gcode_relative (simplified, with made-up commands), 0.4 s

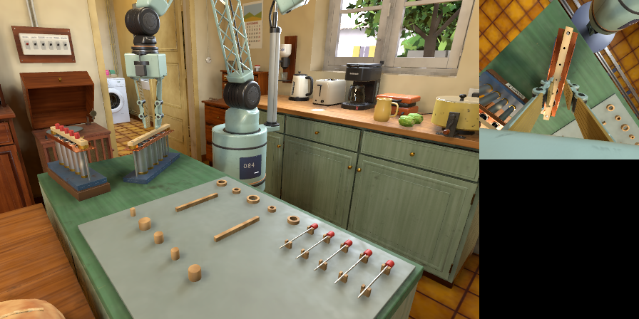R 226 -474 194, -3 0 -100, 52 85 -2, 28. Base. Camera 1318 -637 426, -85 41 -34, 44 90 0

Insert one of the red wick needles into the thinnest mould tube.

G91 G1 X52.6 Y25.7 Z-6.0 A3.2 B4.5 C27.2 S28.4
